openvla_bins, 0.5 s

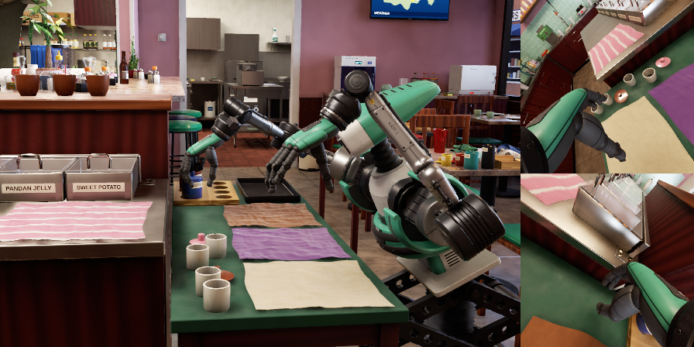R -164 24 1643, 0 99 16, -100 2 -10, 33, tips 15 23 125, 24 71 126, 6 71 125, -10 41 66, -21 39 60. L 80 23 1181, -2 98 18, 99 0 14, 96, tips 15 12 123, 21 -106 124, 4 -106 125, -13 -107 122, -28 -104 102. Base. Camera 432, 2 -98 -18

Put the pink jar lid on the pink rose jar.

137 150 63 129 113 125 89 128 128 128 128 128 128 128 128 128 128 128 128 128 128 128 128 128 128 128 128 128 255 128 128 128 128 128 128 128 128 128 128 128 128 128 128 128 128 128 128
